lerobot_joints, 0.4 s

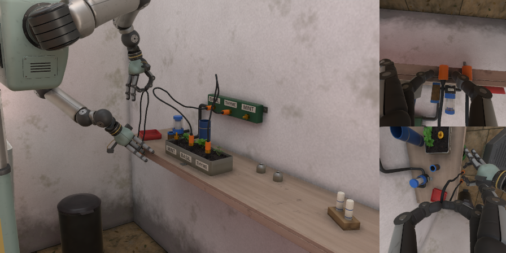R joints 111 -16 -111 75 -68 11 -3, 543 160 1086, 27 1 -96, -96 -10 -27, 0, tips 0 -11 129, 23 78 145, 0 6 132, -23 78 145. L joints 23 41 -80 109 32 -62 -36, 496 136 823, 69 -1 -73, 0 100 -1, 35, tips 0 28 145, 23 -98 133, 0 -25 147, -23 -98 133. Torso joints 837. Base. Camera -208 -1298 1349, 54 80 -25, 83 -56 1
{"right_j1.pos": 111.4, "right_j2.pos": -16.3, "right_j3.pos": -111.5, "right_j4.pos": 75.0, "right_j5.pos": -68.0, "right_j6.pos": 10.9, "right_j7.pos": -3.2, "right_grip.pos": 0, "right_thumb_x.pos": 0.0, "right_thumb_y.pos": -10.9, "right_thumb_z.pos": 129.5, "right_index_x.pos": 23.0, "right_index_y.pos": 77.7, "right_index_z.pos": 145.3, "right_middle_x.pos": 0.0, "right_middle_y.pos": 5.8, "right_middle_z.pos": 132.4, "right_ring_x.pos": -23.0, "right_ring_y.pos": 78.0, "right_ring_z.pos": 145.3, "left_j1.pos": 22.5, "left_j2.pos": 40.6, "left_j3.pos": -80.0, "left_j4.pos": 109.1, "left_j5.pos": 31.8, "left_j6.pos": -62.1, "left_j7.pos": -36.4, "left_grip.pos": 28, "left_thumb_x.pos": 0.0, "left_thumb_y.pos": 27.7, "left_thumb_z.pos": 145.2, "left_index_x.pos": 23.0, "left_index_y.pos": -97.8, "left_index_z.pos": 133.4, "left_middle_x.pos": 0.0, "left_middle_y.pos": -24.7, "left_middle_z.pos": 146.8, "left_ring_x.pos": -23.0, "left_ring_y.pos": -97.8, "left_ring_z.pos": 133.4, "t1.pos": 837.3, "forward.pos": 0.0, "left.pos": 0.0, "turn_left.pos": 0.0}

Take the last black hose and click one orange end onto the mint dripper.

{"right_j1.pos": 111.4, "right_j2.pos": -16.2, "right_j3.pos": -111.5, "right_j4.pos": 75.1, "right_j5.pos": -68.0, "right_j6.pos": 10.9, "right_j7.pos": -3.2, "right_grip.pos": 0, "right_thumb_x.pos": 0.0, "right_thumb_y.pos": -5.8, "right_thumb_z.pos": 126.4, "right_index_x.pos": 23.0, "right_index_y.pos": 78.5, "right_index_z.pos": 144.8, "right_middle_x.pos": 0.0, "right_middle_y.pos": -4.4, "right_middle_z.pos": 125.0, "right_ring_x.pos": -23.0, "right_ring_y.pos": 77.8, "right_ring_z.pos": 145.4, "left_j1.pos": 22.4, "left_j2.pos": 40.5, "left_j3.pos": -79.3, "left_j4.pos": 108.9, "left_j5.pos": 30.6, "left_j6.pos": -61.9, "left_j7.pos": -35.9, "left_grip.pos": 14, "left_thumb_x.pos": 0.0, "left_thumb_y.pos": 18.4, "left_thumb_z.pos": 145.1, "left_index_x.pos": 23.0, "left_index_y.pos": -102.3, "left_index_z.pos": 128.7, "left_middle_x.pos": 0.0, "left_middle_y.pos": -15.2, "left_middle_z.pos": 146.9, "left_ring_x.pos": -23.0, "left_ring_y.pos": -102.3, "left_ring_z.pos": 128.7, "t1.pos": 837.3, "forward.pos": 0.0, "left.pos": -0.1, "turn_left.pos": 0.0}
